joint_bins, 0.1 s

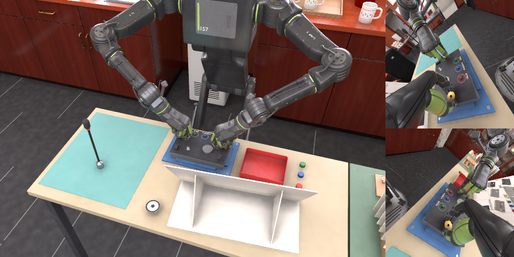R joints 77 34 -104 94 104 -40 -45, 428 -40 864, 0 0 -100, -4 100 0, 16, tips 16 30 124, 24 61 125, 6 62 125, -10 42 56, -22 41 51. L joints 74 51 -102 102 96 -37 -35, 429 137 863, 0 1 -100, -22 97 1, 17, tips 15 -31 124, 24 -62 125, 6 -64 125, -10 -43 56, -22 -41 51. Torso joints 472. Base. Camera 1281 319 1789, -68 -24 -69, -32 95 -2

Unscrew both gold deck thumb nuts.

127 123 133 118 138 111 100 5 127 128 128 128 128 128 128 128 128 128 128 128 128 129 127 122 131 134 138 89 127 178 6 128 128 128 128 128 128 128 128 128 128 128 128 128 128 128 127 128 128 128
